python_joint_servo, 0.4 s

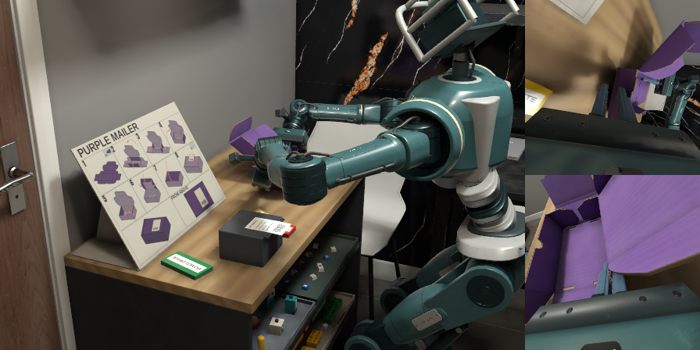R joints 62 27 -58 62 -68 76 -73, 558 -71 802, -11 80 -59, 99 10 -4, 3. L joints 83 67 -93 118 -92 35 -117, 478 159 848, 43 -61 -67, 7 -71 70, 17. Torso joints 270. Base. Camera -313 1514 1489, 47 -80 -37, -86 -51 -1
right.servo_j([1.079, 0.480, -1.021, 1.076, -1.184, 1.333, -1.282])
right.gripper.move(0.003)
left.servo_j([1.451, 1.168, -1.631, 2.056, -1.603, 0.604, -2.042])
left.gripper.move(0.017)
torso.move(0.270)
base.move(0.000, 0.000, 0.000)

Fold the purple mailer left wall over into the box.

right.servo_j([1.073, 0.479, -1.020, 1.081, -1.187, 1.319, -1.280])
right.gripper.move(0.000)
left.servo_j([1.438, 1.104, -1.630, 2.089, -1.740, 0.586, -1.869])
left.gripper.move(0.054)
